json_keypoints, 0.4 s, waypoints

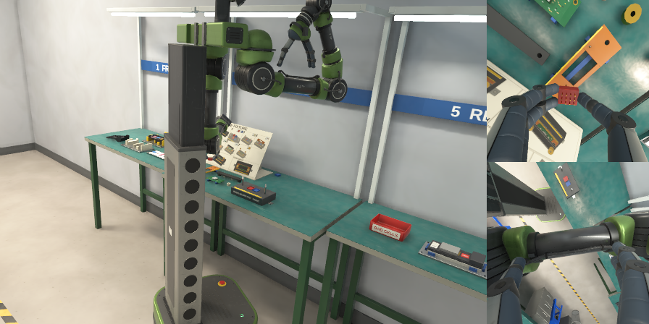R 266 -212 1504, 0 0 -100, 100 0 0, 126, tips 0 -75 146, 12 74 147, -12 74 147. L 199 513 892, 0 -1 -100, -88 47 -1, 26, tips 0 22 145, 12 -21 146, -12 -21 146. Base. Camera -536 -1426 1572, 42 85 -32, 90 -42 6
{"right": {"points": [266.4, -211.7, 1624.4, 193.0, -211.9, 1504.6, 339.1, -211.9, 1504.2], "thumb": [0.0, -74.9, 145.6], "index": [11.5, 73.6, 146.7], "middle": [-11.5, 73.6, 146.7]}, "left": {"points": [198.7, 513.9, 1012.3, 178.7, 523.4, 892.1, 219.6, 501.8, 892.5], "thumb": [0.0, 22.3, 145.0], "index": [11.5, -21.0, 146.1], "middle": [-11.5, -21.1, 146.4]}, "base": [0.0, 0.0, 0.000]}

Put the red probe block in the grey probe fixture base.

{"right": {"points": [265.7, -212.3, 1624.4, 192.6, -212.4, 1504.4, 338.7, -212.4, 1504.4]}, "left": {"points": [295.8, 418.7, 1020.0, 290.0, 429.2, 899.5, 305.1, 401.4, 900.5], "thumb": [0.0, 17.2, 143.8], "index": [11.5, -16.4, 145.0], "middle": [-11.5, -16.5, 145.3]}, "base": [0.1, 0.0, 0.000]}
